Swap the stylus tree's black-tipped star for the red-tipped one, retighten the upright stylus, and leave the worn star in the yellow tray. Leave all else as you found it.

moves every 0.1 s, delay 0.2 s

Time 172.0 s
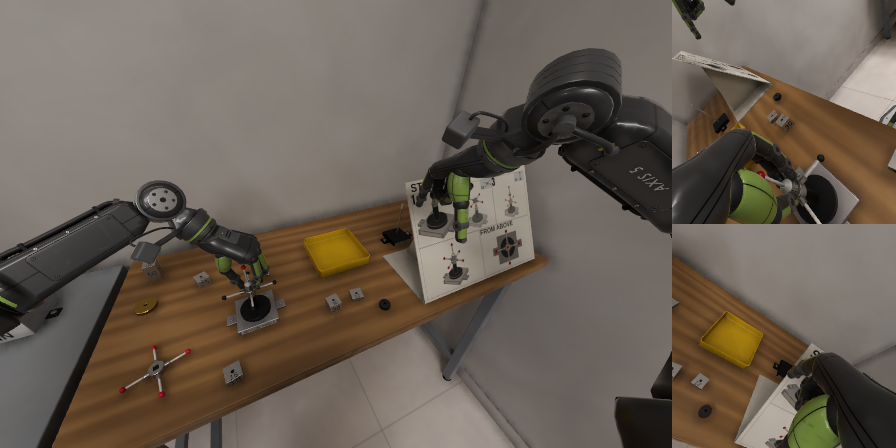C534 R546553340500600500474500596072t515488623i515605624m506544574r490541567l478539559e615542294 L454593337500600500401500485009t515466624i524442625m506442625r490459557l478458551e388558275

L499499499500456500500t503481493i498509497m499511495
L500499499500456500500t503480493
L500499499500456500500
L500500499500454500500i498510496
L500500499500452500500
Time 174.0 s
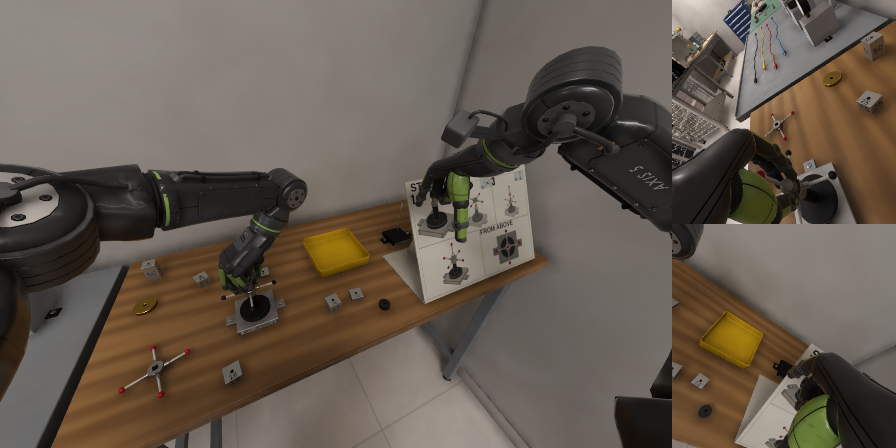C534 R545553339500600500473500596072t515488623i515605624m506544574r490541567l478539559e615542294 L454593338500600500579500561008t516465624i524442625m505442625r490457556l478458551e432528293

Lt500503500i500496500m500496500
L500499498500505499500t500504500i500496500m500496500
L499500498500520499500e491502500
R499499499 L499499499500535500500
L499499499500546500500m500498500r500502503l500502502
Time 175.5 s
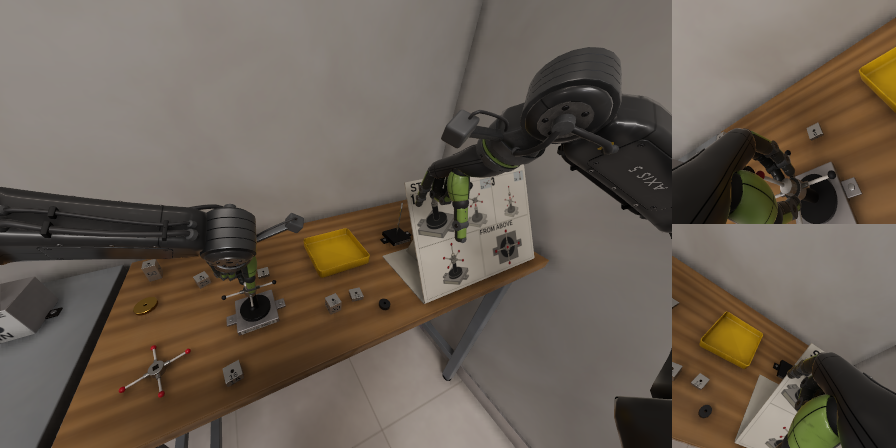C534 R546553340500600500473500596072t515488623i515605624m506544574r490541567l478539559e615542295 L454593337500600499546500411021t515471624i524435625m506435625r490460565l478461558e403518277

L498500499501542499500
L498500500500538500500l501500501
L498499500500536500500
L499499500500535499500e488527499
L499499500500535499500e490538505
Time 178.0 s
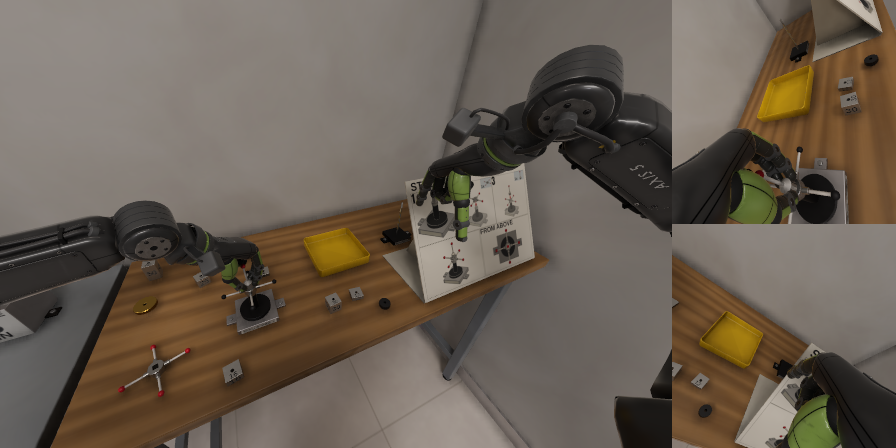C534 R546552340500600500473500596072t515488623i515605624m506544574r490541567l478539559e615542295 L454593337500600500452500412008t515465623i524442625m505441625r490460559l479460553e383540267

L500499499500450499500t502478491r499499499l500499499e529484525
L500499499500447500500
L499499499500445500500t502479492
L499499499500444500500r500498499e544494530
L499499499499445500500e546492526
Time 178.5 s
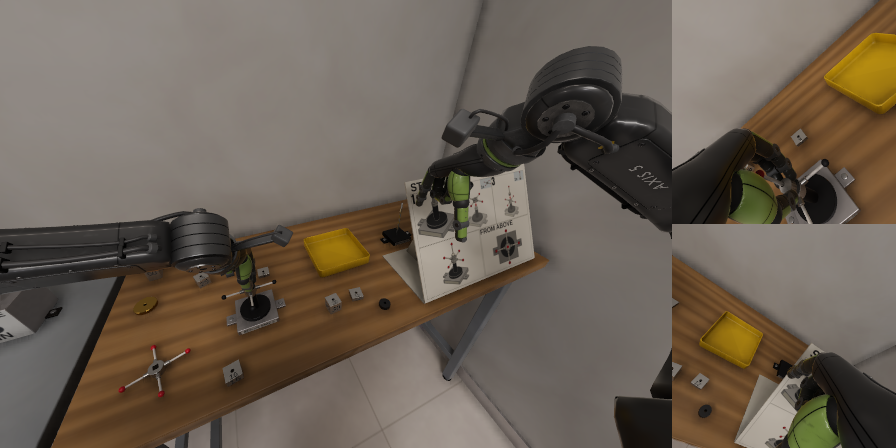C534 R546553340500600500473500596072t515488623i515605624m506544574r490541567l478539559e615542295 L454593337500600500537500407008t515464623i524442625m505441625r490458557l478458551e395531278

L499499499499445500500e545492521
L499499498500445500500t501480491i498510496m500511494e545490516
L499499498500445500500e544489512
L500499498500445500500e540493510
L500498498500448500500t502478491e531503510
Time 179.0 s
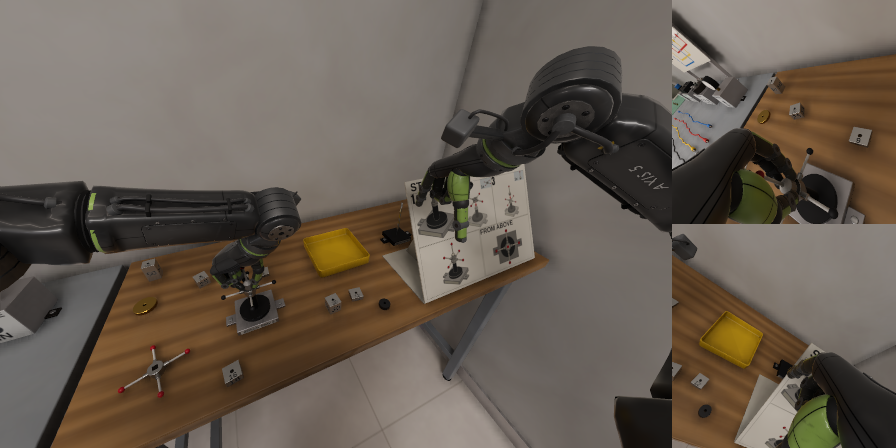C534 R546553340500600500474500596072t515488623i515605624m506544574r490541567l478539559e615542294 L454593337500600500599500485008t515465623i524442625m505442625r490457556l478458551e418527289

L500498498500456500500
L500499498500465500500t501483494i498508497m500509496e515507505
L500498498500478499500t500494498i499503499m500503499e515496501
L500498498501490499500t500501500i500499500m500498500e512493500
L500498498501497500500t500503500i500497500m500496500
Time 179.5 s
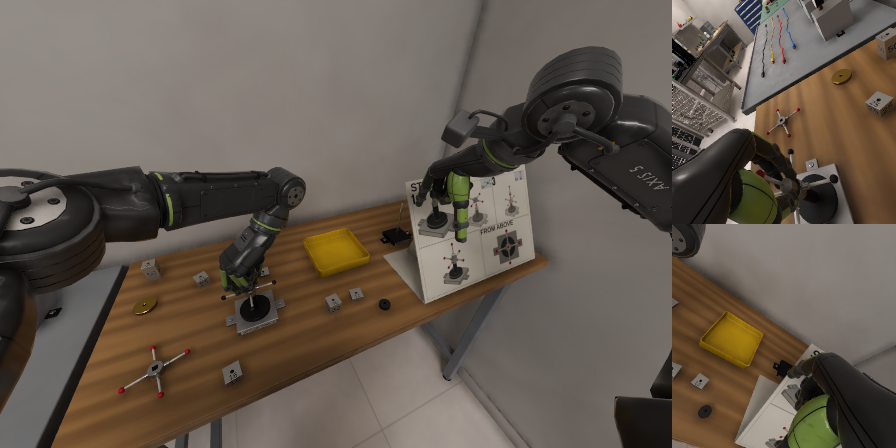C534 R546553339500600500473500596072t515488623i515605624m506544574r490541567l478539559e615542294 L454593337499600500574501567008t515465623i524441625m505442624r490457556l478458551e433528293

L500499498500502500500t500503500i500497500
L499499498500516499500e492503501
L499499499500532499500t500501500m500499500e485500498
L499499499500545500500
L499499499501552500500t500501500i500499500m500498500r500502502l500501502e485480488
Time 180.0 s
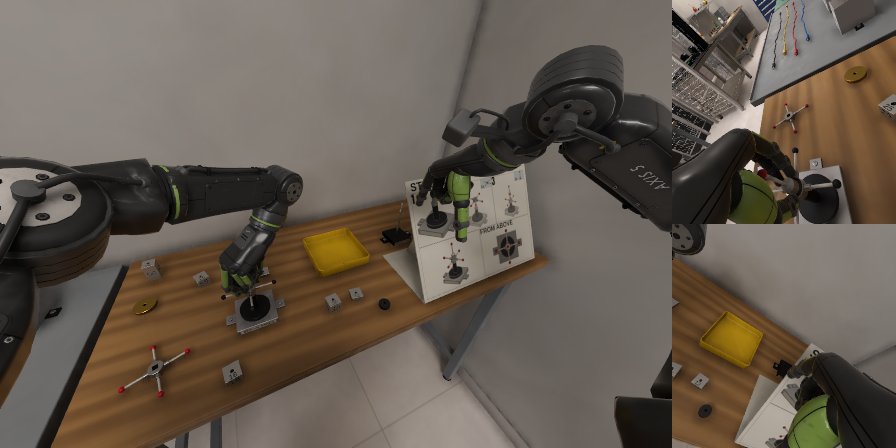C534 R546553340500600500473500596072t515488623i515605624m506544574r490541567l478539559e615542294 L454593337500600500574500567016t514469623i524437625m505438625r490457556l478458551e434526293

L500499498501555500500i500498500m501498500r500501504l500502504e477482485
L499499497500555500500t500502501m501498501r500501503l500501503
L499499498500555500500r500501506l501501505
L499499499500555500500l501501504
L499499499500555500500r500500504l501501504e459497476
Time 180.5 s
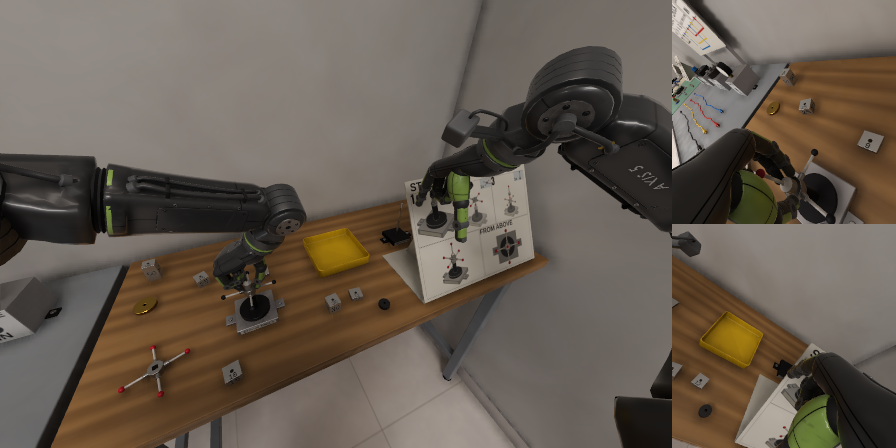C534 R546553340500600500473500596072t515488623i515605624m506544574r490541567l478539559e615542295 L454593337500600500598500479019t514470623i524436625m506436625r490458559l478460554e422519287

L499499498500555500500r500500502l500500502
L499499498500555500500r500500502e455509473
L498499498501554499500m500499500l500500501
L498499499501548499500r500501501e465515476
L498500500500542499500
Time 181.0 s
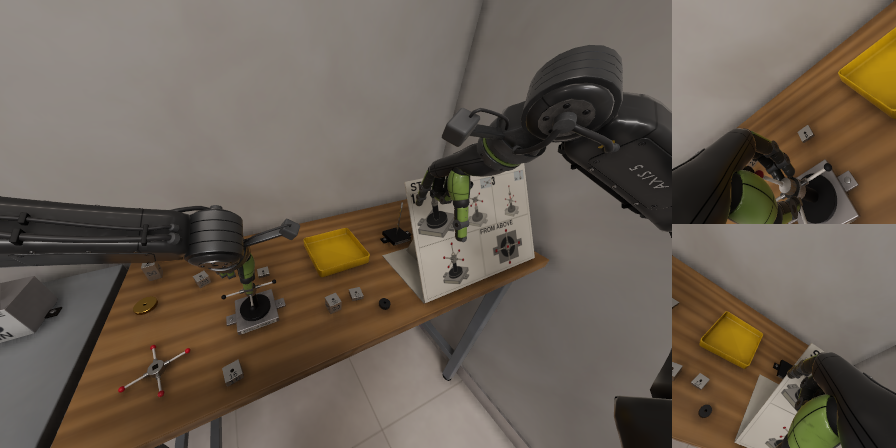C534 R546553340500600500473500596072t515488623i515605624m506544574r490541567l478539559e615542295 L454593337499600499531500405021t514471624i524435625m506435625r490459565l478461559e400519274

L498500500500539499500
L498500500500537499500
L498499500500535499500
L498499500500535500500e489537504
L499499499500538500500e492550510
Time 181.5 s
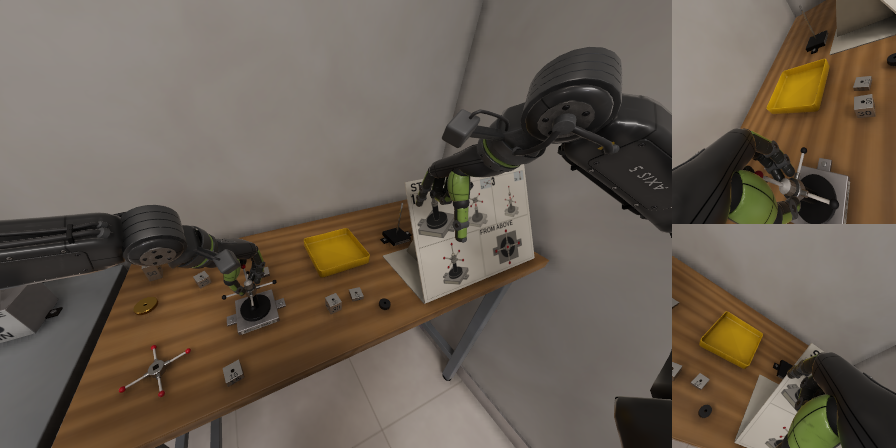C534 R546553340500600500473500596072t515488623i515605624m506544574r490541567l478539559e615542295 L454593337500600500453500412021t514471624i524435625m506434626r490460566l478461560e386528266

L499500499500541500500e500551515
L498500499500542500500t501496501i500503501m500505500e509541519
L499500499500541500500
L500499499500533500500t501495500i500504500m500506500
L500499499501517500500i500502499m500501499
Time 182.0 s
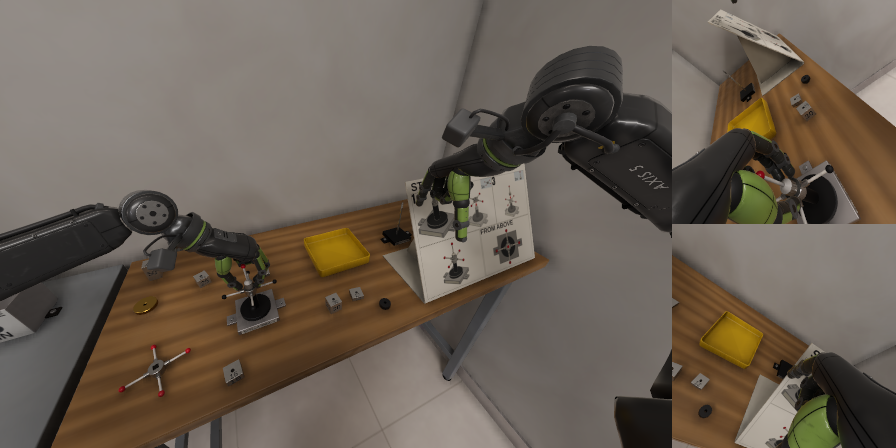C534 R546553340500600500474500596072t515488623i515605624m506544574r490541567l478539559e615542295 L454593337500600500406500465020t514471624i524436625m506435626r490460566l478461560e385550272

L500499499t501489497i499506498m500505498r500500499l500500499
L499499499500500500500t501484495i499508498m500507497r500500497l501500497
Lt501487496i499506499m500506498
L500499499t501485495i499507498m500507497r500500497
L500499499500497500500t501484494i499507497r500500497l501500498
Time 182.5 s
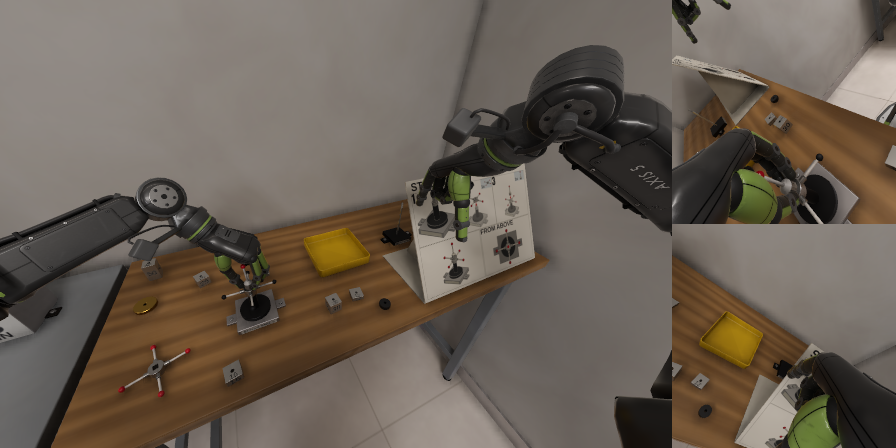C534 R546553340500600500473500596072t515488623i515605624m506544574r490541567l478539559e615542294 L453593337500600500400500494010t515466624i523441625m506440625r490460565l479461558e389553277

L500499499500484500500t501483494m500507497l501500498
L500499498500469500500t501484494r500500497l500500498
L500499498501461500500r500500497l500500498e484483480
L500499498501459500500t502482494i498507498m499508497l500500498
L500499499500459500500t503478492i498509497m499510496r500499498l500499498e493475486
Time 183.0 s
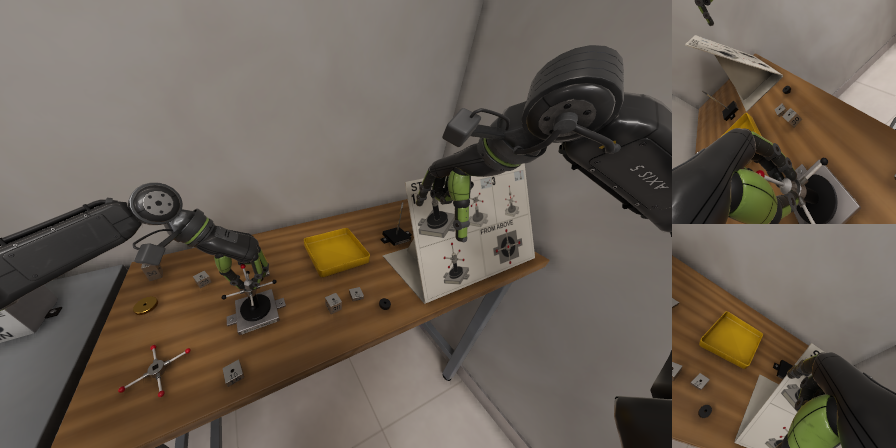C534 R546553340500600500473500596072t515488623i515605624m506544574r490541567l478539559e615542294 L454593337500600499404500471009t515465624i524442625m506440625r490460560l479461555e386552273

L500499499500459500500t503477491i498510496m499511495l500499498
L500499499500460500500t502478491
L500499499500459499500t502480492r499499499l500499499e509479505
L500499499500457499500
L500499499500454500500
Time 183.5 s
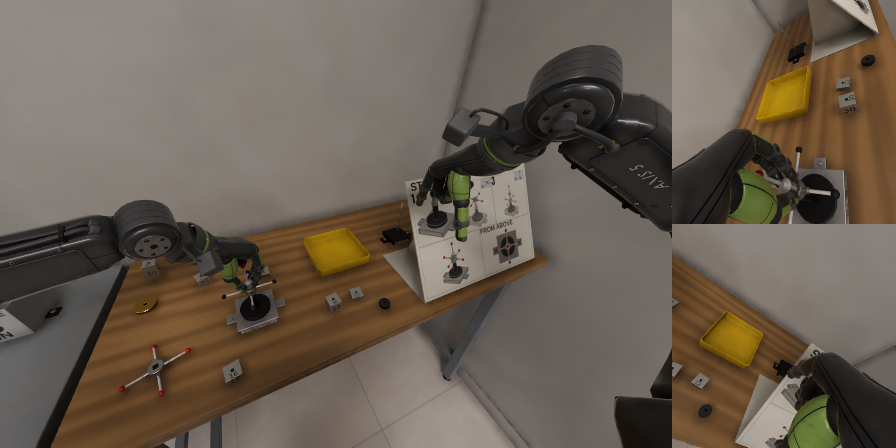C534 R546552340500600500473500596072t515488623i515605624m506544574r490541567l478539559e615542295 L454593337499600500444500417008t516464624i524442625m505441625r490459558l479460552e383540267

L500499499500450500500i498509497m501510496r500499499l500499499e529485525
L500499499500446500500
L500499499500445500500e542488531
L500499500500445500500t500481493r500499499
L500499499499445500500e545495527
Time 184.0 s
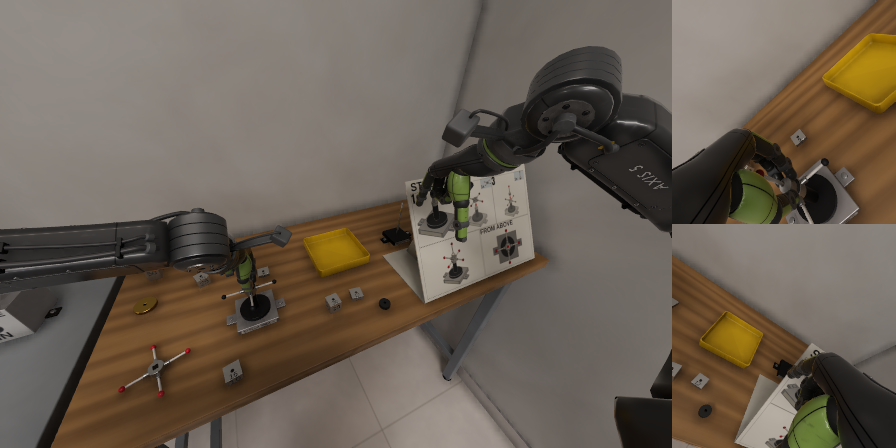C534 R546553340500600500474500596072t515488623i515605624m506544574r490541567l478539559e615542295 L454593337500600500536500407008t516464624i524441625m506440625r490458556l478458551e395531277

L500499499499445500500t500482493m499509496r500499500e545492522
L500499499499444500500i498509497e545490517
L499499499500445500500t501483494i498508497m499508496e544488512
L499499498500445500500e540492509
L499498498500447500500e531502509
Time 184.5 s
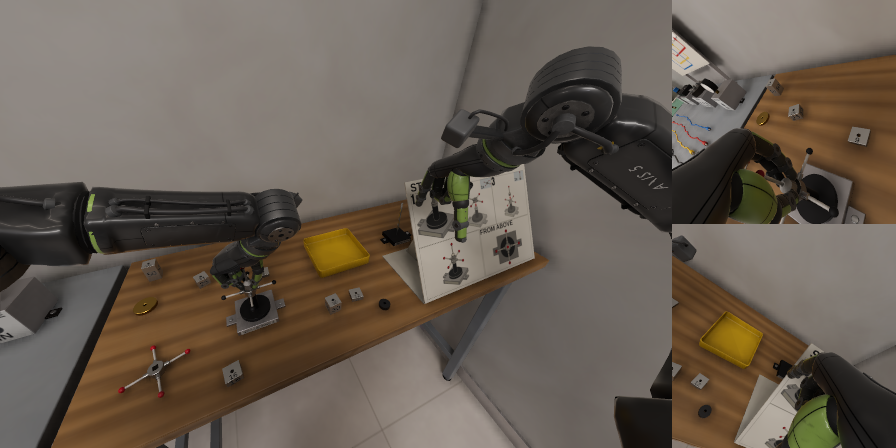C534 R546553340500600500473500596072t515488623i515605624m506544574r490541567l478539559e615542294 L454593337500600500599500483009t515465624i524441625m506440625r490457556l478458551e418527290

L500499498500455499500
L500499498500463499500t501486495i498507498m500507497e515508506
L500499498500476500500t500495498i499503499m500503499e516498501
L500498498500489500500t500501500i500499500m500499500e513493499
Lt500503500i500497500m500497500
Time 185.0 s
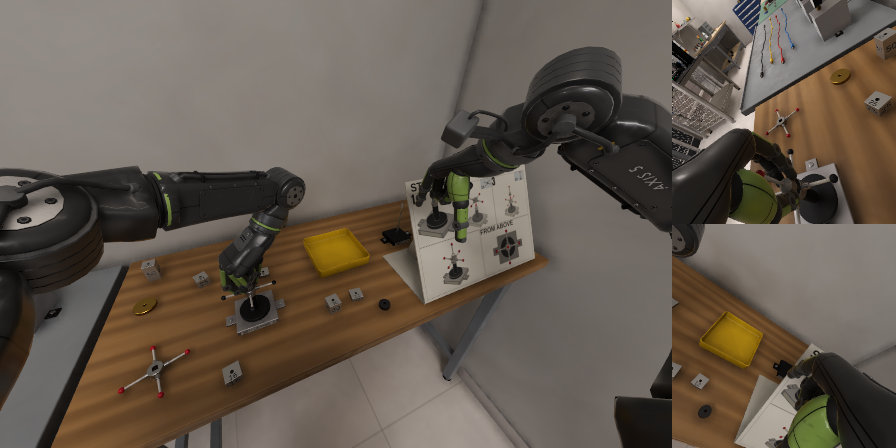C534 R546553339500600500473500596072t515488623i515605624m506544574r490541567l478539559e615542294 L454593337500600500574500567009t516465624i524441625m506441625r490457556l478458551e433528293

L500499498500502499500t500504500i500495500m500495500
L499500498500515500500e493503500
L499499499501530500500m500498500e486501498
L499499499501543500500t500502500m500499500r500501504l500502503
L499499499501551500500l500501503e485480488
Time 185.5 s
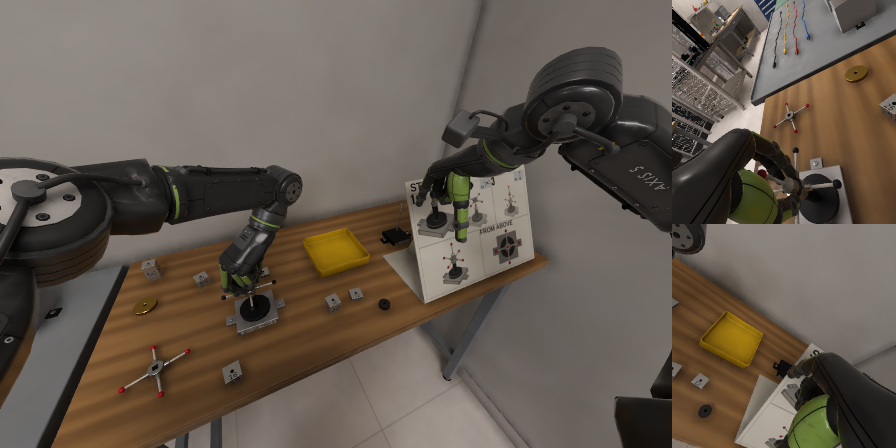C534 R546553340500600500473500596072t515488623i515605624m506544574r490541567l478539559e615542294 L454593337500600499574501568018t515470624i524436625m506436625r490457556l478458551e434526293

L500499498500555500500r500502507l501502506
L500499498500556500500i500499500l501500504
L499499498500555500500r500499503l500500502
L498499498500555500500r500500502l500500502
L499499498500555500500r500500502
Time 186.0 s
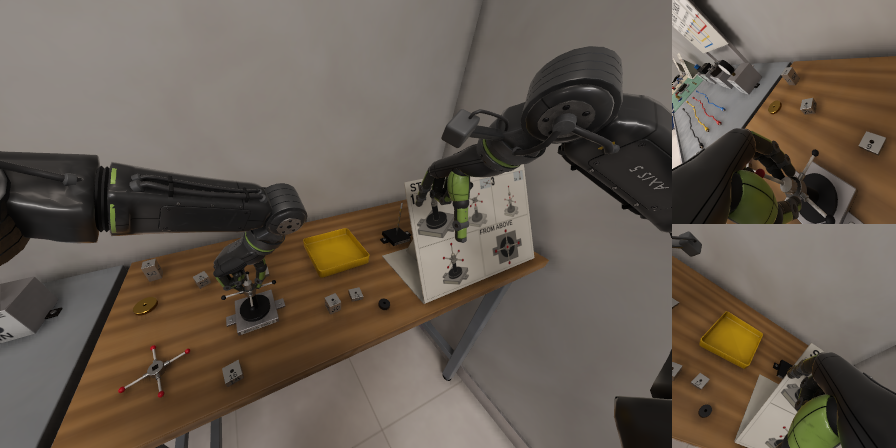C534 R546553340500600500473500596072t515488623i515605624m506544574r490541567l478539559e615542295 L454593337500600500598500480021t515471624i524435625m506435625r490459563l479460556e423518287

L499499498500555500500e456504475
L499499499500555500500r500501501l500500501
L498499499500554499500r500501501e457514472
L498499499500549499500
L498499499501543499500l501501501
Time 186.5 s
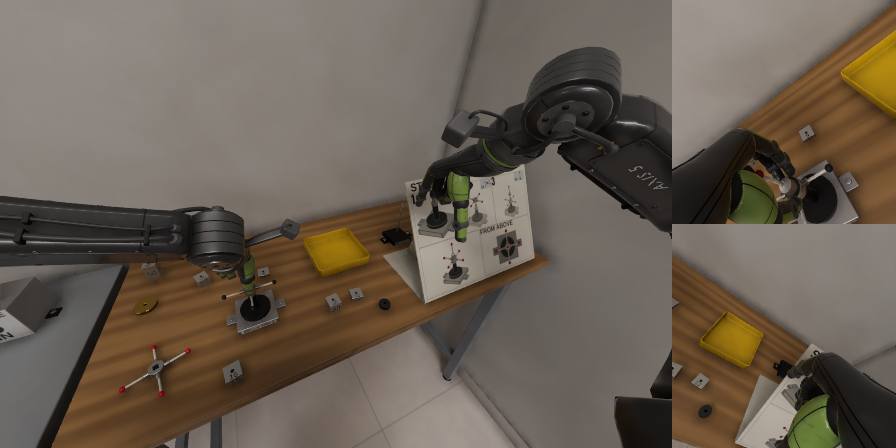C534 R546553340500600500473500596072t515488623i515605624m506544574r490541567l478539559e615542295 L454593337499600499533500405021t515471624i524435625m506435625r490459565l478460558e400519275

L498500500500539499500
L498500500500536499500e486515492
L499499500500535499500e487523497
L499499500500535500500e487538503
L498500499500538500500e491550509
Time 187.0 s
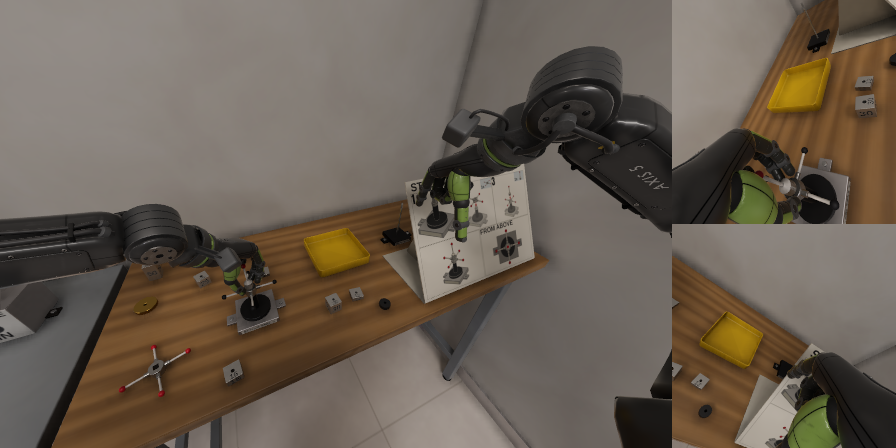C534 R546553340500600500473500596072t515488623i515605624m506544574r490541567l478539559e615542295 L454593337500600500454499411021t515472624i524435625m506435625r490460566l479461559e387527266

L498500499500541500500e499552514
L498500499500542500500t500496500i500504500m500505500e508543518
L500500499500541500500
L500499499501534500500t500496500i500504500m500505500
L500498499501519500500t500496500i499504500m500499500
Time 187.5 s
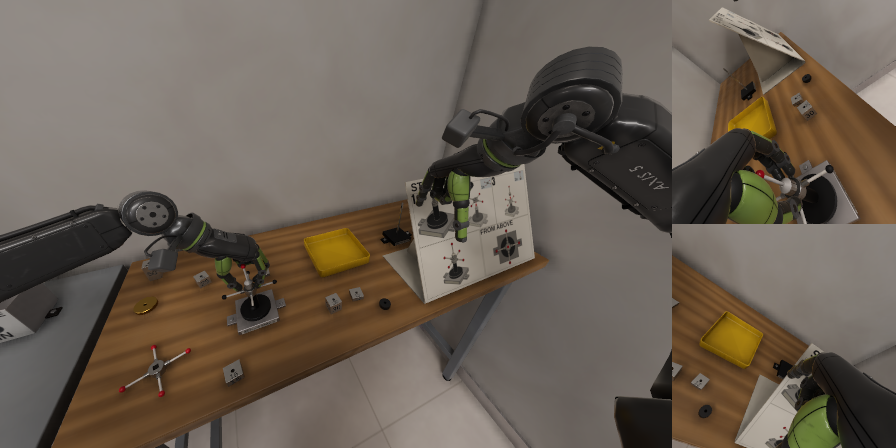C534 R546553340500600500474500596072t515488623i515605624m506544574r490541567l478539559e615542295 L453593337500600499407499463020t515471624i524435625m506436625r490460566l479461559e385550272

Lt499496500i500504500
Lt500495499i499502500m500503499
Lt501489496i499504498m499507497r500500497l500500498
L500499499500497500500t501489496m499508498l501500497
L500499499500484500500t501487495i499505498m500508497r500500497
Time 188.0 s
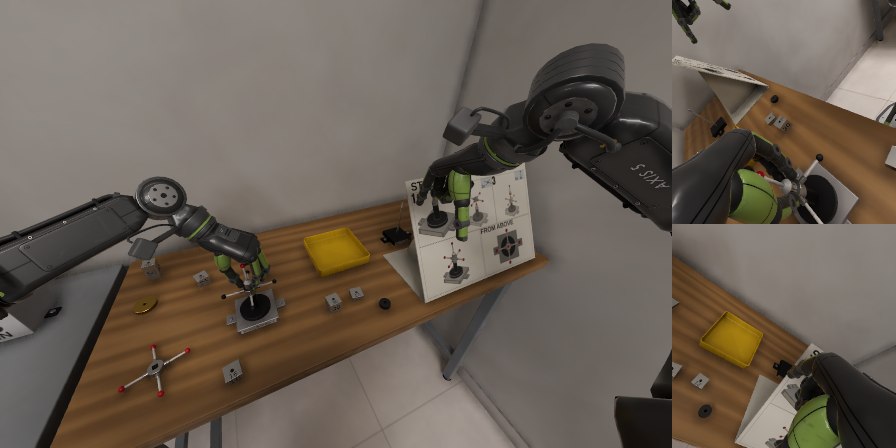C534 R546552340500600500473500596072t515488623i515605624m506544574r490541567l478539559e615542295 L453592337500600500400500494012t515467625i524441625m506438625r490460566l479461559e389553277

L500499499500469500500t501484494i499506498m500508497r500500497l501499497
L499499499500461500500t502483494i499507498r500500497e485481481
L499499499500459500500t501482493m499509496r500500497l500500498
L500499499501458500500t502481493i498508497m500510496r500500497l500500498
L500499499501459499500t502479492i498510496m500512495l500500498e498480492
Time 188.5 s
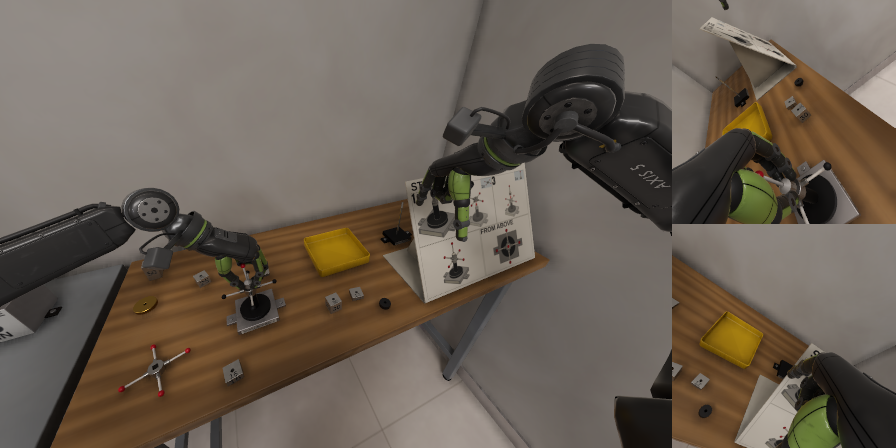C534 R546553340500600500473500596072t515488623i515605624m506544574r490541567l478539559e615542295 L454593337499600500410499457009t516465624i524442625m506440625r490460561l479460555e384550271

L500499499500460499500t502477490i498511495m500513494r500499497l500499498e504477498
L500499499500459500500t502475490i498511496
L500499499500457500500l500499499e515480512
L500499499500455500500t502476490r499499499l500499499
L500499499500451500500
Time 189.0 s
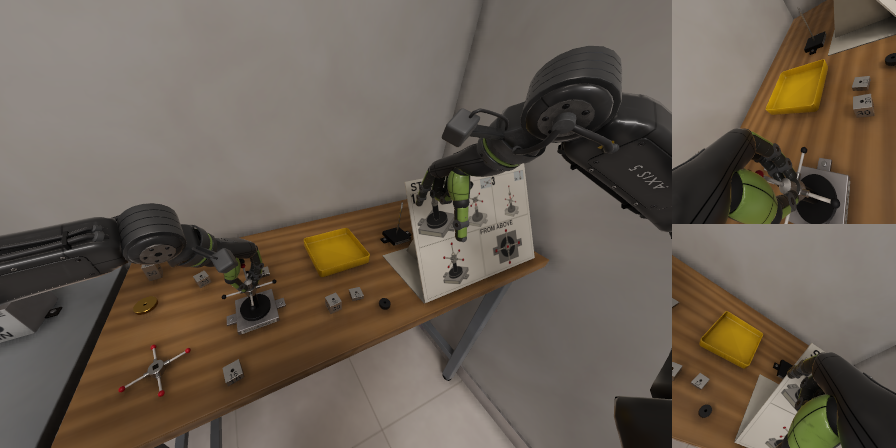C534 R546553340500600500473500596072t515488623i515605624m506544574r490541567l478539559e615542295 L454593337500600500465500407008t516465624i524442624m507440625r491460557l479460552e384538268

L500499499500447500500t502478491i498509496r499499499l500499499e537486530
L500499499500444500500t502479492i498509497m498512495r500498499
L500499499500444500500t502480492i498508497e544493530
L499499499500445500500t502481492m499511495e544494526
L499499498499445500500t502481493e545492521
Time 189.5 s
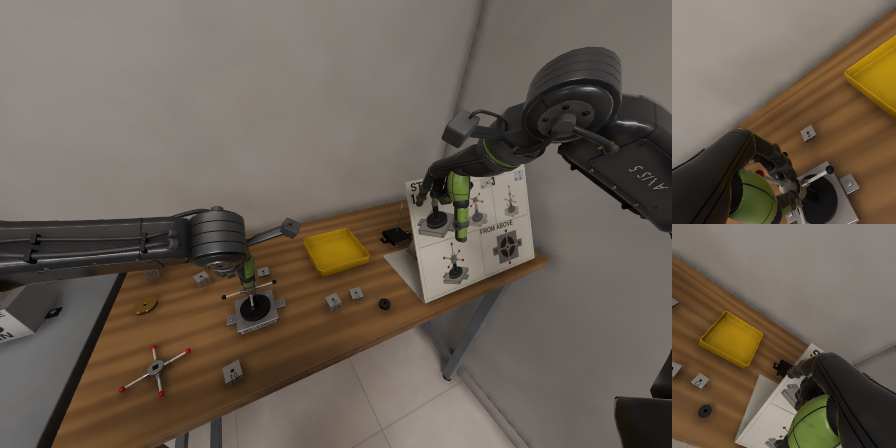C534 R546553340500600500474500596072t515488623i515605624m506544574r490541567l478539559e615542295 L454593337500600500554500416008t516465624i524442624m507440625r490458556l478458551e400530281

L499499498499445500500e544490516
L499499498500445500500e543490512
L499499498500445500500e541492510
L500499498500447500500e532501509
L500499498500454500500
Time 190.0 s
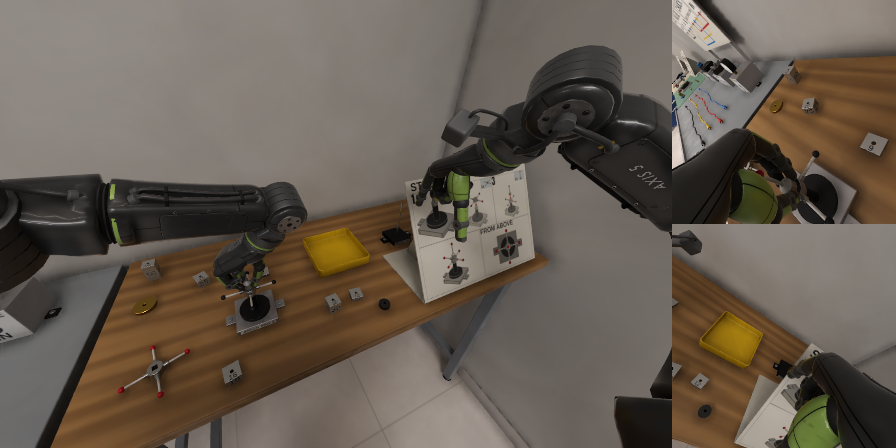C534 R546553340500600500474500596072t515488623i515605624m506544574r490541567l478539559e615542294 L454593337500600500600500503008t516465624i524442625m506441625r490457556l478458551e423526290

L500499498500463499500t500484494i498507497m499508496e515508506
L500499498500477499500t500494498i499503499m500503499e515497501
L500499498501489499500t500501500i500499500m500499500e511493499
Lt500503500i500497500m501497500
L500499498500502499500t500504500i500495500m500495500
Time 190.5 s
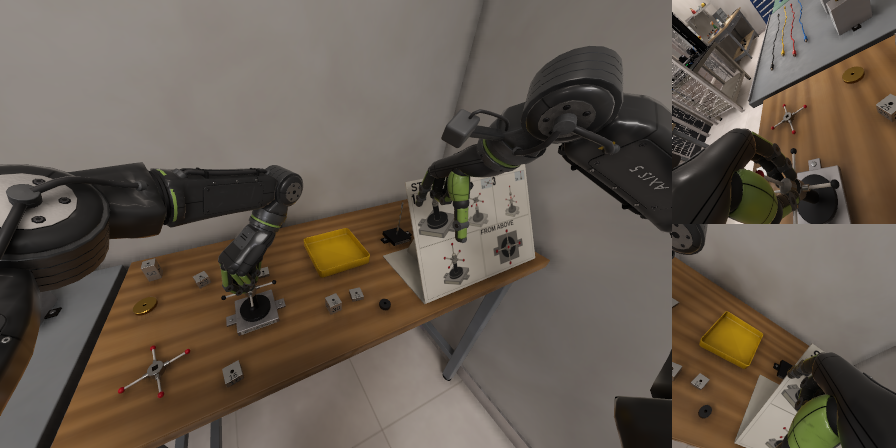C534 R546553339500600500473500596072t515488623i515605624m506544574r490541567l478539559e615542294 L454593337500600500570501572009t516465624i524441625m506441625r490457556l478458551e435527293

L500499498500515500500e493503500
L499499499500531500500e486501498
L499500499500544500500t500502500r500501502l500501502
L499499498500551500500t499502500r500501504l500501503e485480488
L500499498500555500500r500503505l501502506
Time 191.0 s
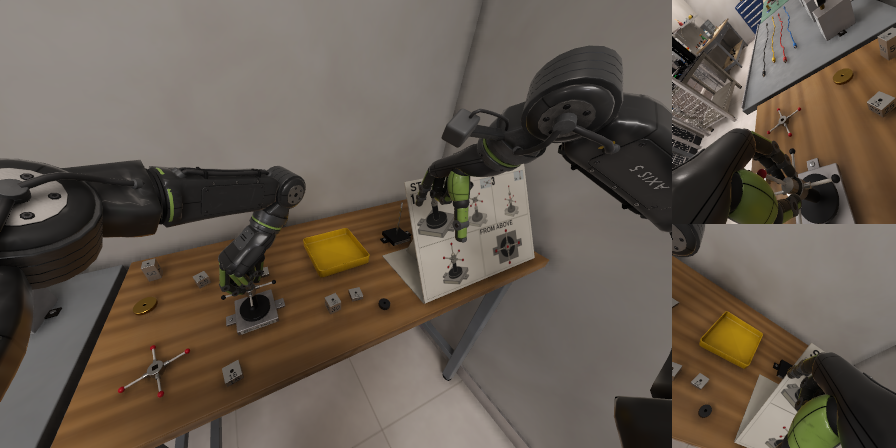C534 R546553340500600500473500596072t515488623i515605624m506544574r490541567l478539559e615542294 L454593337500600500582500557019t516470624i524436625m506435625r490457556l478458551e432526293

L500499498500555500500i500499500r500501506l500501504
L499499498501555500500l500500503
L498499498500555499500r500499503l500500502
L499499498500555499500r500500502
L499499498500555500500r500500502e456503474
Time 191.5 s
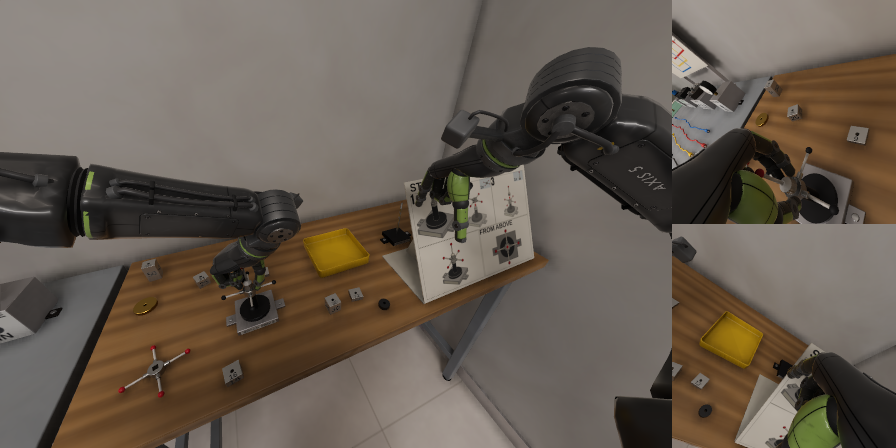C534 R546553340500600500473500596072t515488623i515605624m506544574r490541567l478539559e615542295 L454593337500600500592500461021t516471624i524435625m506435625r490459563l478460556e419517285

L499499499500555500500l500500501
L499499499500554500500r500501501
L498499499501549499500e464516476
L498500499501543499500l501501501
L498500499500539499500
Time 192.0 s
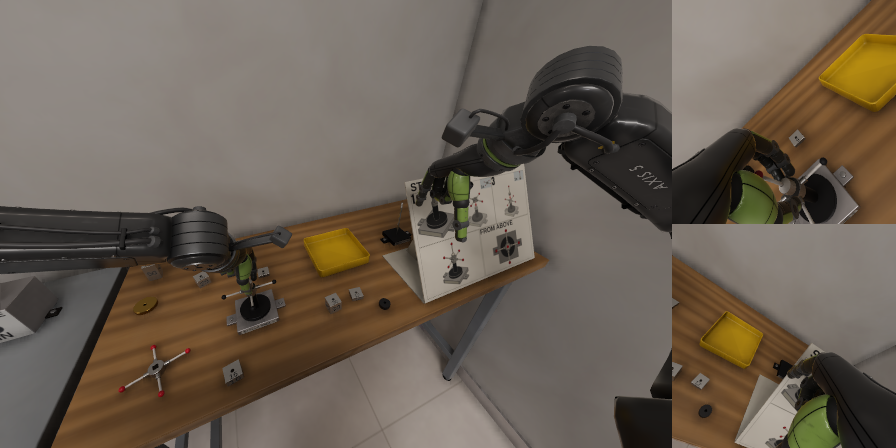C534 R546553340500600500473500596072t515488623i515605624m506544574r490541567l478539559e615542295 L454593337499600499513499401021t516472624i524435625m506435625r490459566l478460558e396521272

L498500500500537499500
L498499501500535499500
L498499500500535500500e488537503
L499499499500538500500e491550509
L498500499500541500500e499553515
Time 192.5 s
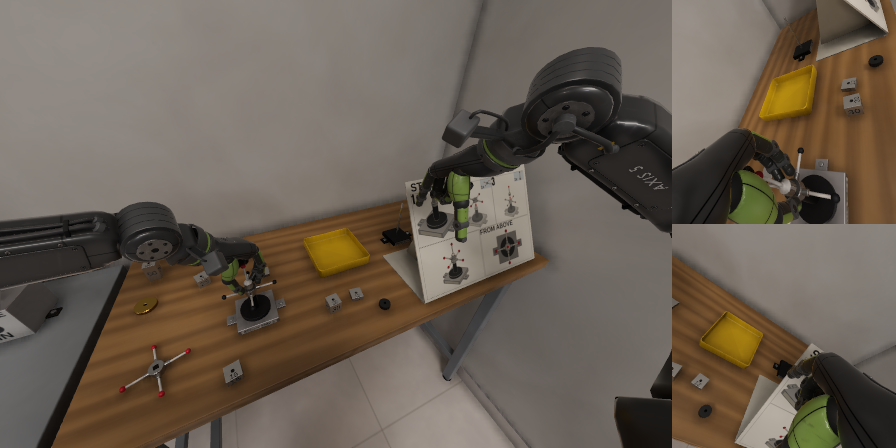C534 R546553340500600500473500596072t515488623i515605624m506544574r490541567l478539559e615542295 L454593337500600500443500418021t516472624i524435625m506435625r490460566l479461559e385530266

L498500499500542500500t499496500i500503500m500505500e509543520
L499500499500541500500
L500499499500533500500i500503501m500505500
L501499499500518500500t500497501i500503501m500500499
Lt500497500i500504500
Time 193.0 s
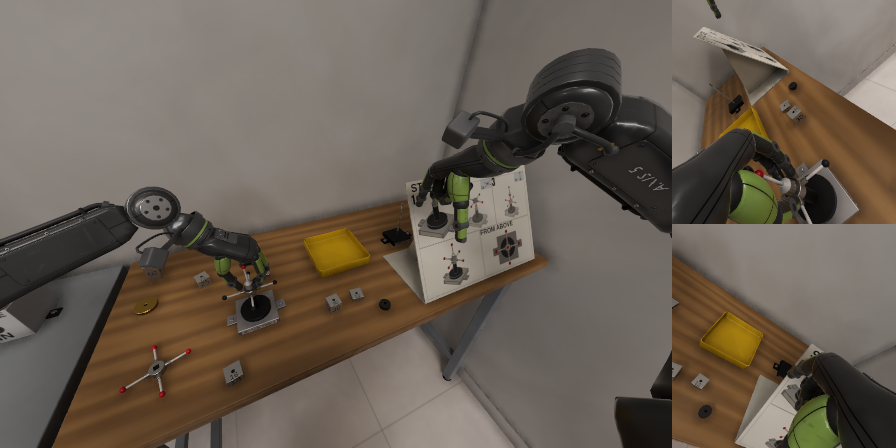C534 R546553340500600500473500596072t515488623i515605624m506544574r490541567l478539559e616542294 L453593337500600500402500478016t515469624i524437625m506438626r490460566l479461559e387553274

Lt501498499i499502499m500502499
Lt502487496i499506498m500508498r500499498l500500498
L499499499500499500500t503478491i498510496m499513495r500500497
L499499499500487500500t503474489i498512495m499514494r500500497l501500497
L499499499501472500500t503474489i498512495m499514494r500500497
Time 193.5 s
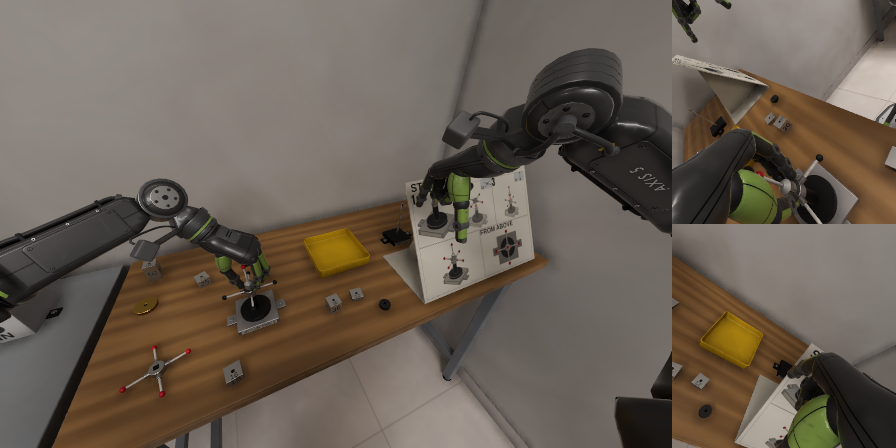C534 R546553340500600500473500596072t515488623i515605624m506544574r490541567l478539559e615542294 L454593337500600500400500494011t515467624i523441625m506440625r490460566l479461559e389554277

L500499498501462500500t502477491i498511496m500512495r500500497l501499497e484483480
L500499499500459500500t500484494i498507497m500509496r500500497
L500499499500458500500t500483494i498507498m500510496r500500497l500500498
L500499499500459500500t500481493i498508497m500511495r500500497l500500498e497477491
L499499498500460499500t501479492i498510497m500512495l500500498
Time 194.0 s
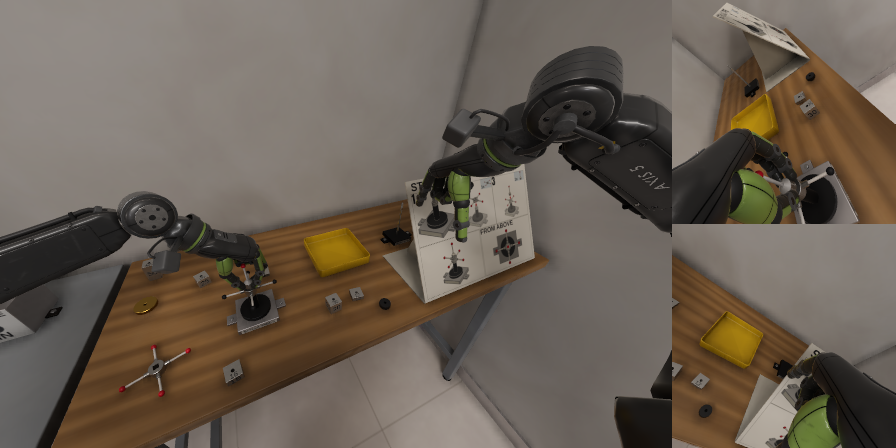C534 R546553340500600500473500596072t515488623i515605624m506544574r490541567l478539559e615542295 L454593337500600500416499446008t516465624i524442624m506441625r490460561l479460555e383548269

L500499498500459500500t501478491i498511496m499512494r500499498l500499498e508477503
L500499498500457500500t501479492i498510496
L500499498500456500500t501480492l500499499
L500499499500452500500r499499499l500499499e527484524
L499499499499447500500
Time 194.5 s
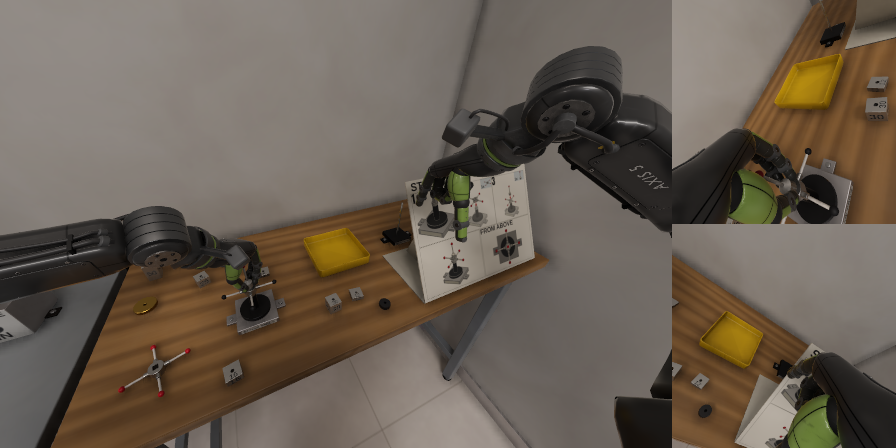C534 R546553340500600500473500596072t515488623i515605624m506544574r490541567l478539559e615542294 L454593337500600500477500403008t516465624i524442625m505441625r491459557l479460552e385536269

L499499499500444500500e542487532
L500499498500444501500t500479491r500498499
L500499498499445501500e545495528
L499499498499445500500e546491522
L499499498500445500500t499479491i498511496m500513494e545490517
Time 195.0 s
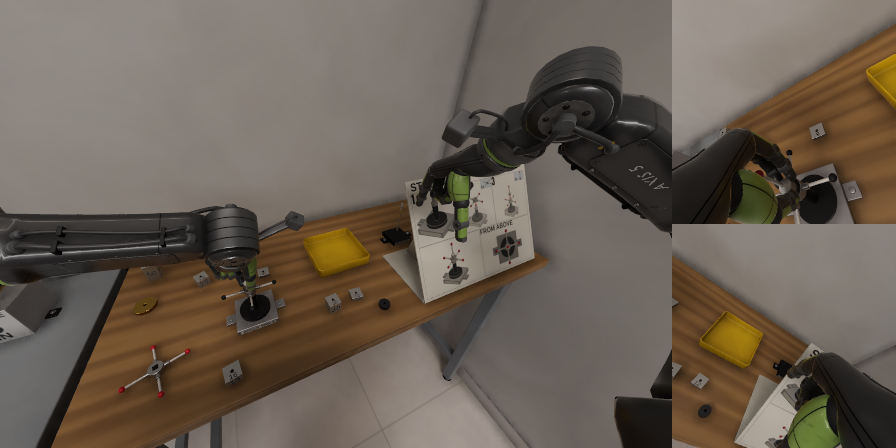C534 R546553340500600500474500596072t515488623i515605624m506544574r490541567l478539559e615542294 L454593337500600500567500426008t516465623i523442625m505441625r490458556l478459551e403530283

L499499498500445500500e543491513
L499499498500445500500e541492510
L500498498500446500500e535499509
L500498498500453499500
L500499497500461499500t498480493i498509497m500511495e515509507
